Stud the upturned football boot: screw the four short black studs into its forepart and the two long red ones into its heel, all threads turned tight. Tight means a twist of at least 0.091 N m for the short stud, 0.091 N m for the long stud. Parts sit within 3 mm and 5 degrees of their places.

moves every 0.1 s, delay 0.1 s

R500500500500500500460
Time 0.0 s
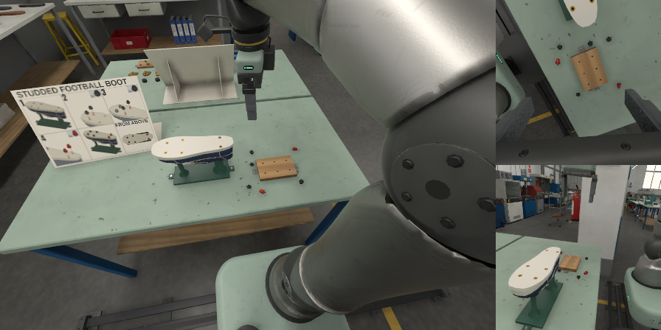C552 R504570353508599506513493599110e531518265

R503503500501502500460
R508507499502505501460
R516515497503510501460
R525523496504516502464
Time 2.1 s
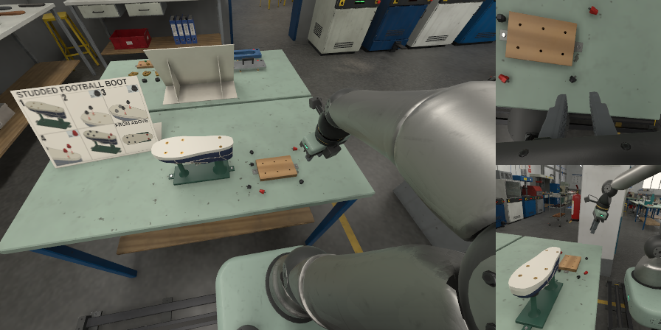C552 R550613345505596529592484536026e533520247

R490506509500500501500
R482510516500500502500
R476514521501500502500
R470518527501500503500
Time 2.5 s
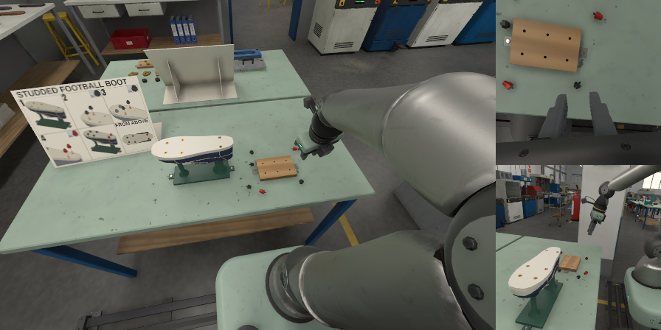C552 R545617350503596529592486536026e533519255

R466521531501500504500
R464523532502499504500
R464524531502499504500
R465524531501499504500
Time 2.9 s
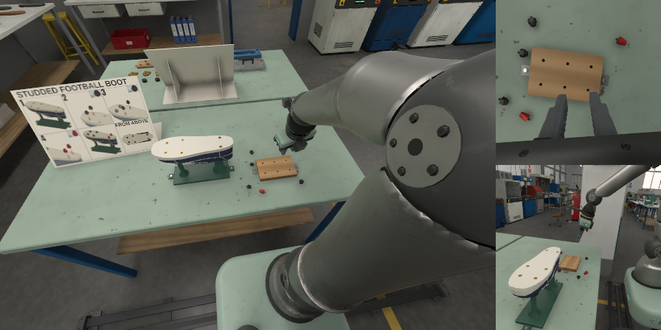C552 R530626363498595531593490536026e531519274

R465526532501500505500
R466528531501500505500
R467528530501499504500
R470525527501499504500
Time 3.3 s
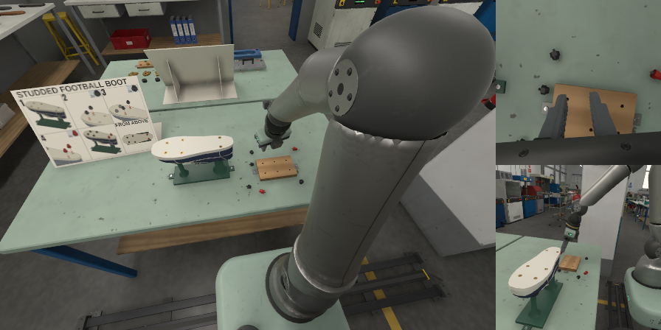C552 R515638377492595531593496536026e528523294

R474521522501500504500
R482514516
R489509511500500501500
R495504505500499501500
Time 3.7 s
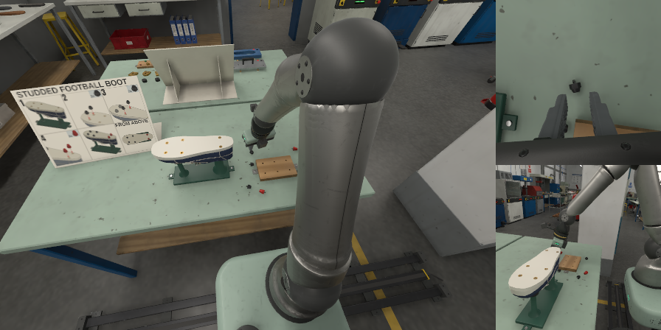C552 R505646386488594531593500537026e525528305

hold
R500500500
hold
hold
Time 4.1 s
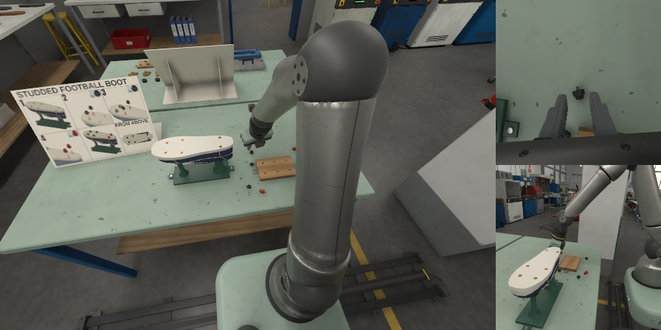C552 R504647387487594531593500537026e525528305

R500503500500498500500
R500508500500495500500
R501513501500493500500
R500515500501492500500
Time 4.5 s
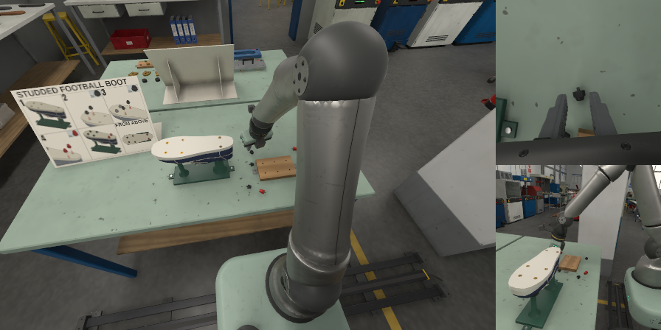C552 R504649387486594531591500542026e527529308

R500515500501494500500
R500513500500497500500
R500509500
R500506500
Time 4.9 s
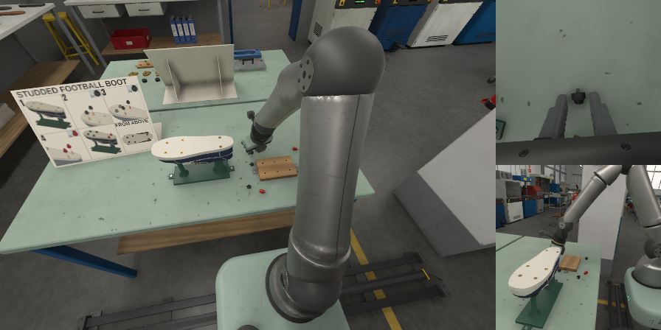C552 R504656387484594530587500549026e529532312

R500503500
hold
hold
hold
R500501500
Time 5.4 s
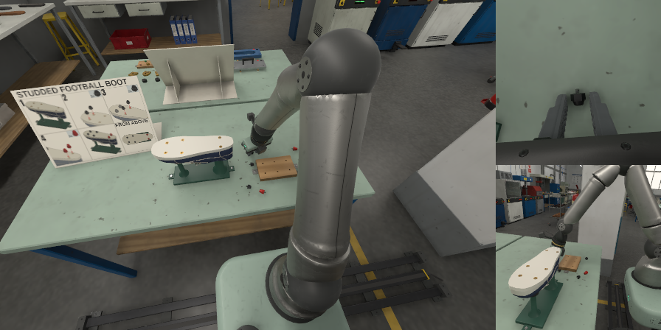C552 R504657387484594530587500548026e529532313

R500502500
R500502500
R500502500
R500502500
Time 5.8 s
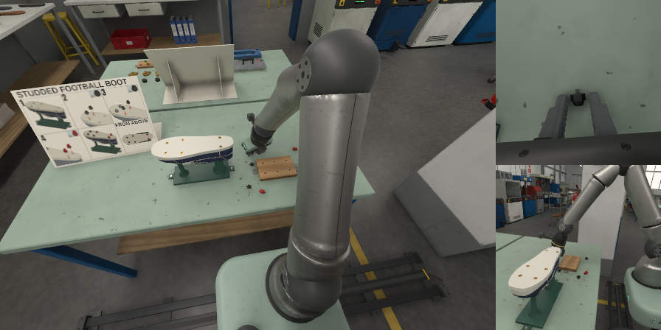C552 R504657387484594530587500548026e529532314

R500503500
R500503500
R500500500
hold
hold
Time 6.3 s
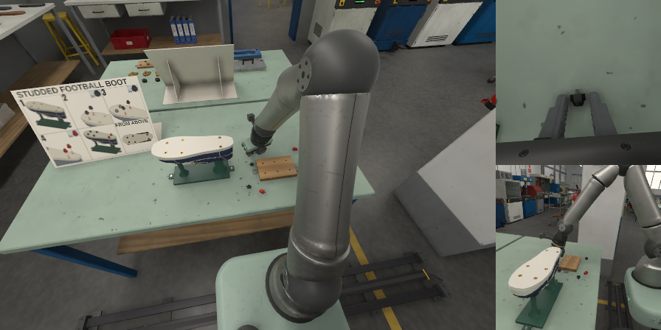C552 R504657387483594530587500548026e529532314

hold
hold
hold
R500500499500499500474
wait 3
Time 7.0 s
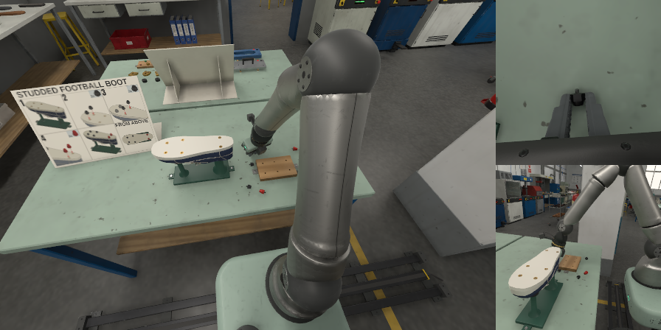C552 R504657387483594530587500549017e529532314

hold
R500495500
R500488500500499500500
R499478500500496499500
R498469499501492497500
